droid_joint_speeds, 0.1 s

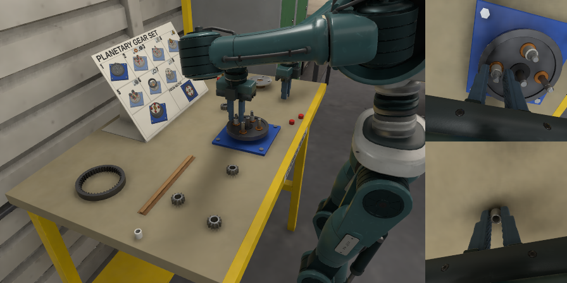R joints 60 71 -94 121 -117 68 -116, 323 -301 16, 1 0 -100, -14 -99 0, 15. L joints 81 15 -105 97 80 -74 -6, 399 5 64, 0 0 -100, -100 1 0, 22. Torso joints 492. Base. Camera 58 828 563, 39 -74 -55, -90 -44 -4

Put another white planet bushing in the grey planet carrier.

[0.00, 0.00, 0.00, 0.00, 0.00, 0.00, 0.00, 0.94, 0.19, 0.16, 0.16, 0.21, 0.18, -0.19, -0.02, 0.80, -0.001, 0.000, 0.000, 0.00]
